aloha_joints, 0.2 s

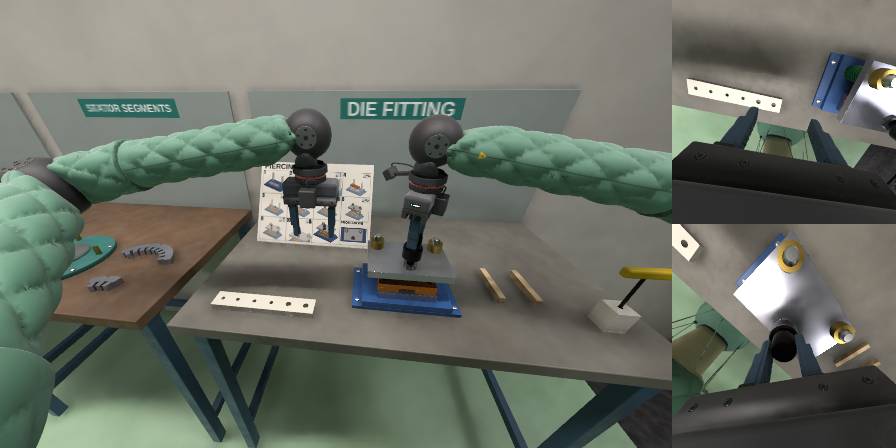R joints 102 42 -82 123 -76 98 -162, 597 -93 198, 3 -1 -100, 91 -42 3, 31. L joints 103 47 -81 125 107 -99 -97, 583 137 207, 0 0 -100, 5 -100 0, 70. Torso joints 537. Base. Camera 152 15 473, 86 14 -49, 16 -99 0
[1.791, 0.825, -1.420, 2.189, 1.866, -1.732, -1.696, 0.63, 1.775, 0.731, -1.428, 2.154, -1.325, 1.719, -2.830, 0.28, 0.537, 0.000, 0.000, 0.000]

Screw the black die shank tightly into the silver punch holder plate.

[1.790, 0.825, -1.420, 2.189, 1.866, -1.732, -1.696, 0.63, 1.761, 0.738, -1.430, 2.160, -1.336, 1.708, -2.833, 0.00, 0.537, 0.000, 0.000, 0.000]
